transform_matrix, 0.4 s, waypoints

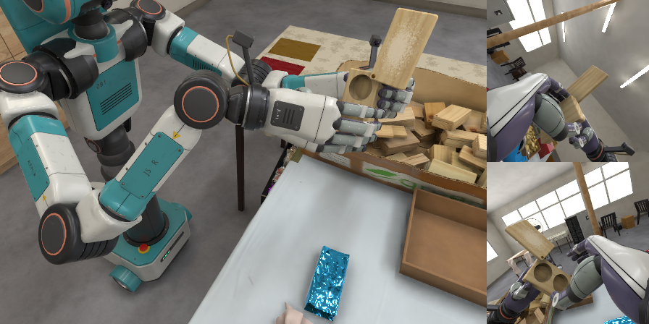R 700 -60 375, 43 81 -39, 90 -37 22, 78, tips 15 1 122, 21 94 122, 4 94 123, -13 94 120, -28 94 102. L 711 7 389, -42 -82 39, -91 36 -22, 50, tips 15 -14 123, 21 -78 123, 4 -79 124, -12 -80 120, -28 -72 108. Camera 753 -488 673, -34 61 -71, 88 48 -1
right matrix: -0.032 0.904 0.427 0.700 0.448 -0.369 0.815 -0.060 0.894 0.217 -0.393 0.375; gripper: 0.078; thumb: 0.015 0.001 0.122; index: 0.021 0.094 0.122; middle: 0.004 0.094 0.123; ring: -0.013 0.094 0.120; little: -0.028 0.094 0.102
left matrix: -0.039 -0.908 -0.418 0.711 0.446 0.359 -0.820 0.007 0.894 -0.219 0.391 0.389; gripper: 0.050; thumb: 0.015 -0.014 0.123; index: 0.021 -0.078 0.123; middle: 0.004 -0.079 0.124; ring: -0.012 -0.080 0.120; little: -0.028 -0.072 0.108

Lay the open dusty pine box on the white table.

right matrix: -0.031 0.907 0.419 0.695 0.449 -0.362 0.817 -0.050 0.893 0.214 -0.396 0.360; gripper: 0.077; little: -0.028 0.093 0.103
left matrix: -0.039 -0.908 -0.418 0.711 0.447 0.359 -0.820 0.007 0.894 -0.219 0.392 0.389; gripper: 0.034; thumb: 0.017 -0.045 0.114; index: 0.021 -0.059 0.120; middle: 0.004 -0.064 0.120; ring: -0.013 -0.075 0.120
